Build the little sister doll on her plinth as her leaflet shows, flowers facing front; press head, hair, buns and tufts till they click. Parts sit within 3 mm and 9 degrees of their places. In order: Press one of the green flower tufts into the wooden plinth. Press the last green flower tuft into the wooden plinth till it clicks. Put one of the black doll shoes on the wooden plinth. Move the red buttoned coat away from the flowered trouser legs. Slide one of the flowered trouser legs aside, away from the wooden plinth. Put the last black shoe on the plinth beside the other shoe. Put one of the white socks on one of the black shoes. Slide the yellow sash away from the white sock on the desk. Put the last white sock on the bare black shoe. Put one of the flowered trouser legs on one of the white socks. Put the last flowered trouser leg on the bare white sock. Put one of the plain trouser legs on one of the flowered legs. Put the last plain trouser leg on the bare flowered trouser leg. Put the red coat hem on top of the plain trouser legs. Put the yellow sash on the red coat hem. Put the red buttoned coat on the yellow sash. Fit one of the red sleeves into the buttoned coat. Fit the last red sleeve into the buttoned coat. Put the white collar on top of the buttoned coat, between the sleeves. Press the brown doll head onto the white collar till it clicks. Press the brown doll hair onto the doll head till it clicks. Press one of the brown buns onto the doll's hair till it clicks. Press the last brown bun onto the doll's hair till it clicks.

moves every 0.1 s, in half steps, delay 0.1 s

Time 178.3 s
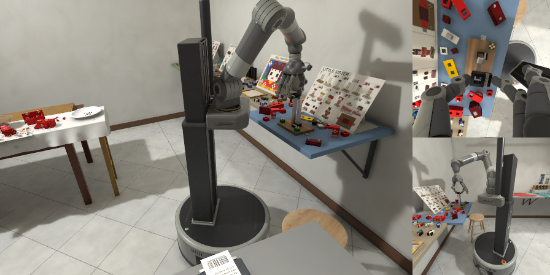C527 R612611587505599491411500454043t500466676i530596676m500532678r470597676e558510515

R500542500
R500556500499500497500
R499558502488500492500
R497550505476500486500
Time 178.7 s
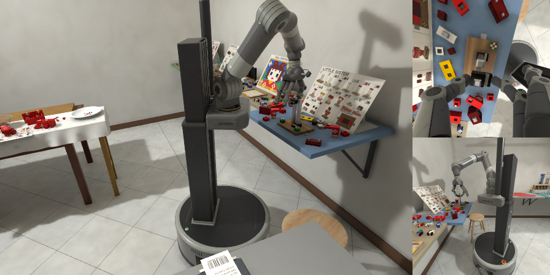C527 R612621587505599490411500454043t500466676i530596676m500532678r470597676e563512516

R496544507470500483500e542490577
R497542505470500483500e555508569
R498546504473500487500e558514573
R497548505475500488500
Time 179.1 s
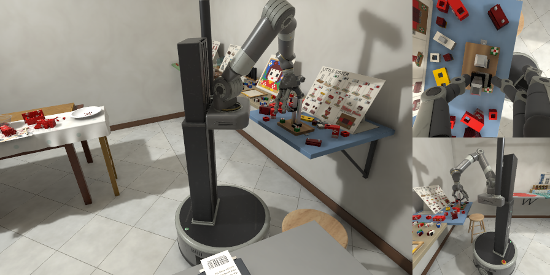C527 R612631588515594471411500454042t500466676i530596676m500532678r470597676e572511532

R496554503485498490500e542516563
R498560499t500506499i500499500m500494499r500499500
R499554497
R498542499500500500500t500506499r500499500
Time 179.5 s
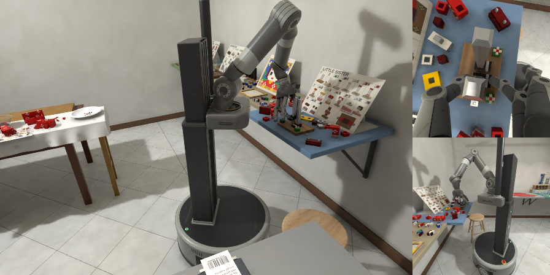C527 R612643588521589460411500453036t500468675i530595676m500527677r470597676e583515545

R497528501t500506499m500496500r500498500
R498520499m500498500r500499500
Rt500507499i500501499m500497501r500501500
Rr500501500
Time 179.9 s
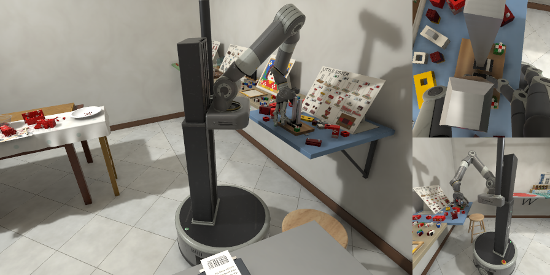C527 R612649588521589459411500453029t500469676i530594676m500521674r470594676e587518547

hold
Rr500499500
Rm500499502
Rt500505498i500506497m500503503r500506497
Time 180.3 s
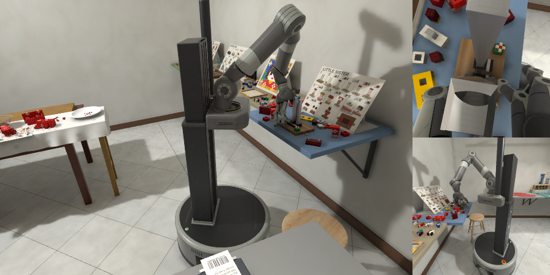C527 R612649588521589458412499453030t500467677i530595676m500521674r470595676e587518547

Rt500497499i500519490m500512504r500517491
Rt500491499i500524486m500519504r500522487
Rt500491499i500519487m500521505
Rt500492500i500512490m500525506r500515488
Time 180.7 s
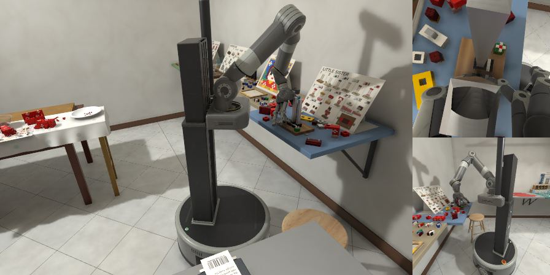C527 R612649588521589459412499453033t500464676i530612667m500521673r470610668e587519547

Rt500496500i500505496m500527507
R496512498t500499500i500503497m500530507
Ri500505496m500533507
Rm500535506
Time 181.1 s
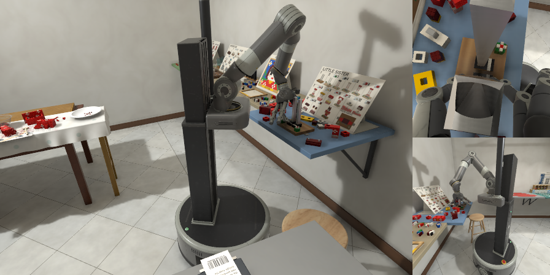C527 R612649589521589459412500453045t500457676i530621660m500526673r470624657e587519547

Rm500536506
Ri500501499m500537505
Rm500498500
Rm500482499
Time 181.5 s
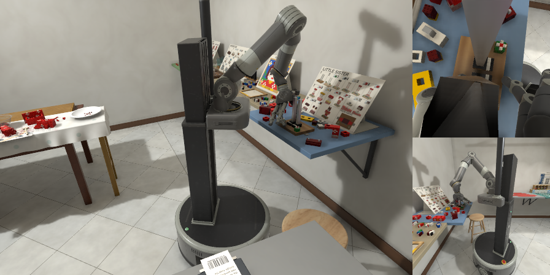C527 R612651588521589459411500453079t500458676i530624657m500561680r470625657e588519547

Rm500480498
hold
Rt500506499i500499501m500492498r500498502
Rt500516497i500493505m500478496r500496504
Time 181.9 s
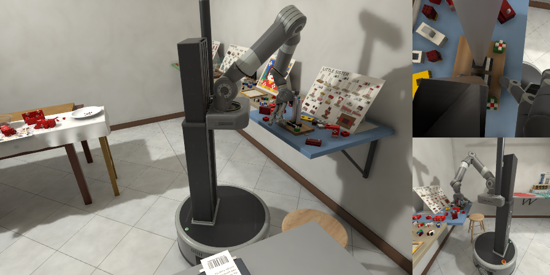C527 R611651588521589459411500454070t500457676i530624657m500551679r470625657e588519547

Rt500524494i500493506m500465492r500493506
Rt500522494i500492506m500466492r500492506
Rt500489502i500506496m500508503r500504497
Rt500486502m500510503
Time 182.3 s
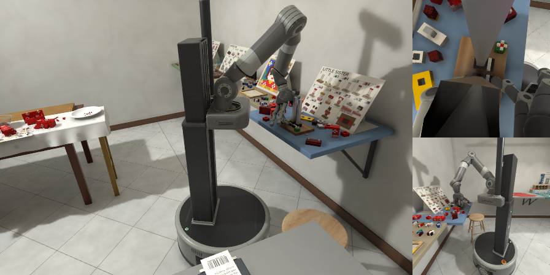C527 R612651588521589460411500453041t500468674i530618663m500532675r470618662e588519547

Rt500484502m500512503
Rt500493501m500506501
Rt500499500m500501500
Rt500503500m500499500
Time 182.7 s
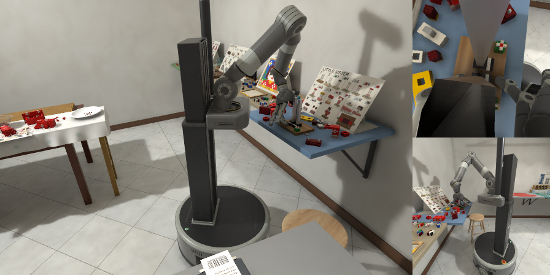C527 R612651588521589460411500453064t500454676i530624657m500542678r470624658e588519547

hold
R498494504m500498500
R496484507
R495468515504504500500
R496456522509512500500
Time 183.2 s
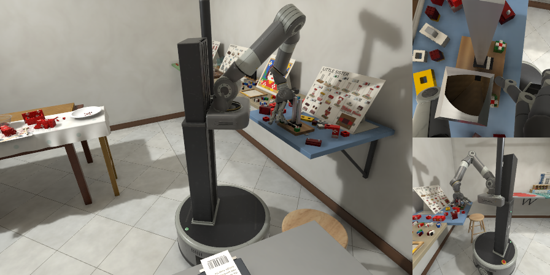C527 R611648589521589460411500454060t500457676i530624657m500541678r470624658e587518547

R507456526520530501500e481490462
R521464530532548503500e491506437
R531474537538556505500e504520437
R535480551537558507500e517532448
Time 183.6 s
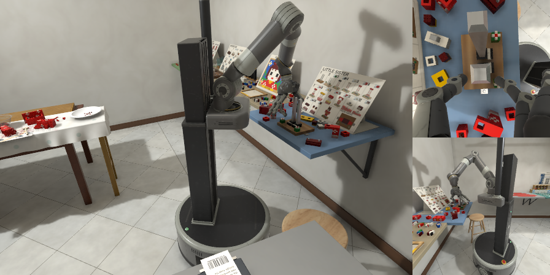C527 R613639596511595472402506480060t500457676i530624657m500541678r470624658e582516540

R542486568536560509500
R547488581535560511500
R547490590533560514500
R547494595530560517500e555562502
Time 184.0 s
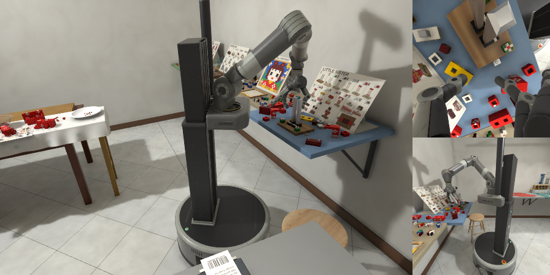C527 R622636612497600496403498526060t500457676i530624657m500540678r470624658e588524532

R544498595527560522500
R538500595527560527500
R532502589524556528500
R525506579522550529500
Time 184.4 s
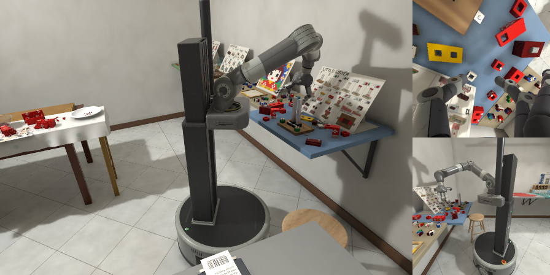C527 R631635633483597520427474563060t500457676i530624657m500540678r470624658e600537535

R517518555516534521500
R507528526508516511500
R502522510
R501508503503502499500
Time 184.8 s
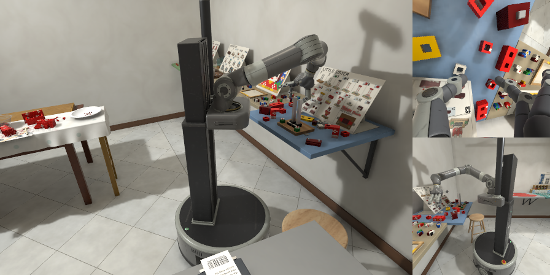C527 R634639644476592532446460574060t500457676i530624657m500540678r470624658e606547538

hold
hold
R497514501500500500500e505514498
R497526501
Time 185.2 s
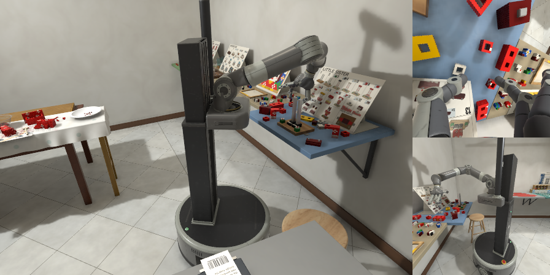C527 R634639644477592533446460574060t500457676i530624657m500540678r470624658e606548537

R498532499
R498530499
R498528499
R500522500
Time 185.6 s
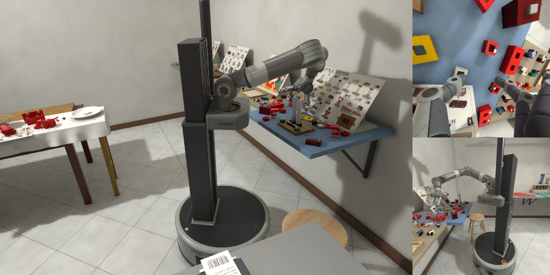C527 R634646644476591533446460574060t500457676i530624657m500540678r470624658e608552537

R500514500
R500510500
hold
hold
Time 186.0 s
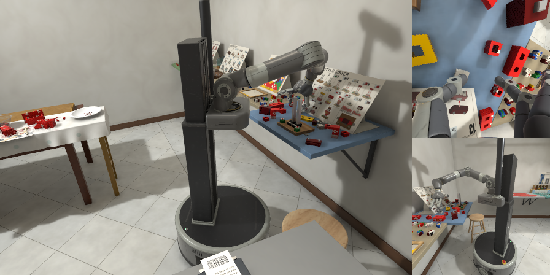C527 R634649644476591533446460574060t500457676i530624657m500540678r470624658e609554537

hold
R496500504
R490500511
R483500516
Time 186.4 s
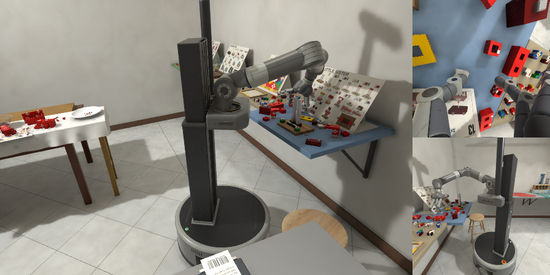C527 R633649645476591533446460574060t500457676i530624657m500540678r470624658e609554538

R479500521
R478500522
R477500524
R477500524
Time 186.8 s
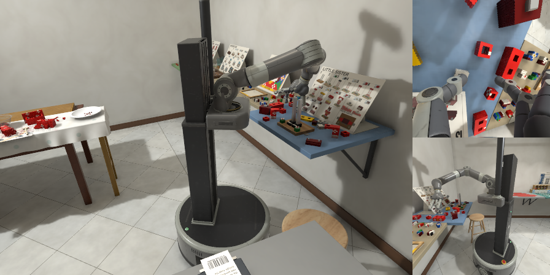C527 R629649649477592533446460574060t500457676i530624657m500540678r470624658e609553540

R477500524
R477500524
R480500523
R485500517t500500499e505506509
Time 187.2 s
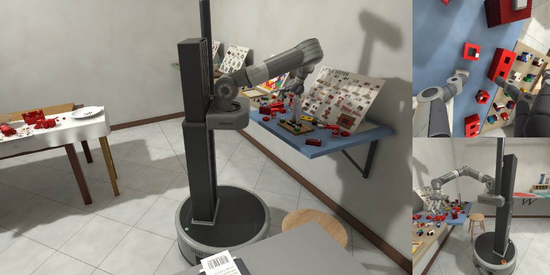C527 R624649655477592533446460574060t500457676i530624657m500540678r470624658e609552544

R489500508
R494500504
R499498502
R499492502
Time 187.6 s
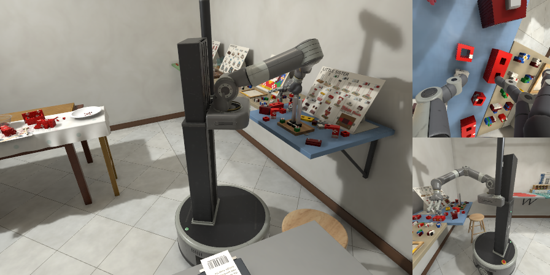C527 R622649657477592533446460574060t500457675i530624657m500540678r470624658e610552546

R500486500t500500501
R500476500
R500468500
R500468500
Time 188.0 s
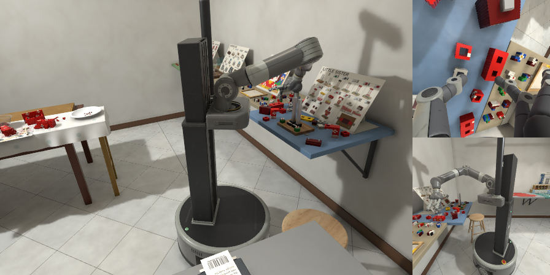C527 R622645657477591533446460574060t500457676i530624657m500540678r470624658e609551545

R501472498
R500484500
R500494500
hold
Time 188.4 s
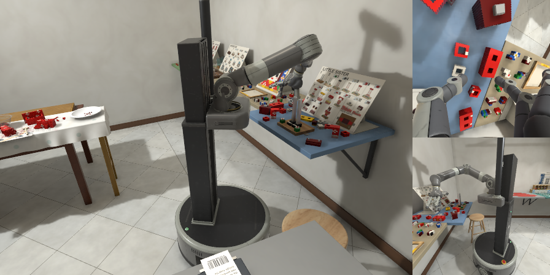C527 R622641657477592533446460574060t500457676i530624657m500540678r470624658e608548545

hold
R500498500496512504500t500505500m500495500
R499494502491524509500
R496488503488540512500t500505500m500494500
R496486503484552514500t500506500m500495500e488472512
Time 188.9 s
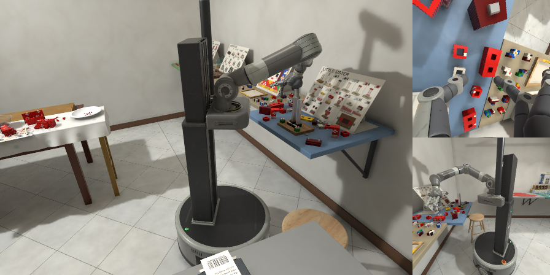C527 R622640657476592532454460580054t500460676i530624657m500537678r470624658e607546546

R496484503482558518500t500504499i500499501m500494499r500500499e486470515
R497484501480562517500t500511497i500495505m500484495r500498502e484466519
R496484503481564515500t500504499i500500501m500495499r500501499
R495486502481562515500t500500501i500501499m500503501r500505496
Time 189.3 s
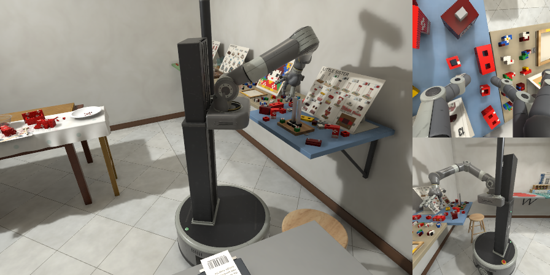C527 R621637657478593529498469595039t500466675i530623658m500528677r470621660e604539550

R495486502481562515500r500504496
R496486503481564515500i500502498r500502498
R496486503482564514500t500499500i500504496
R496486503483564512500
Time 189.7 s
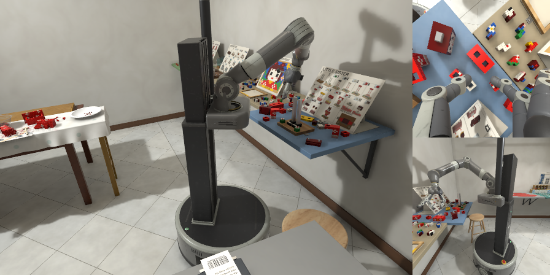C527 R620634658481595526547486587041t500466676i530622660m500531678r470624657e599531555

R495488502483564512500e476472522
R493490501484564510500
R493490501484564510500
R493492501485564508500
